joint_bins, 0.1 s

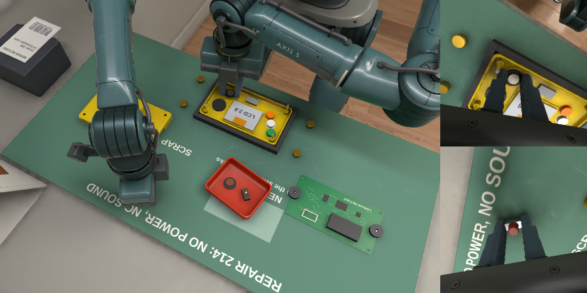R joints 94 5 -114 44 -70 77 -87, 609 -83 28, -1 0 -100, -84 -54 0, 21. L joints 78 7 -86 104 79 -95 -68, 342 -53 36, 0 0 -100, -28 96 0, 19. Torso joints 329. Base. Camera 756 134 617, -43 -22 -88, -46 89 0

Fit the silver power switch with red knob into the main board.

128 128 128 128 128 128 128 1 129 128 129 128 130 127 128 44 128 128 128 128
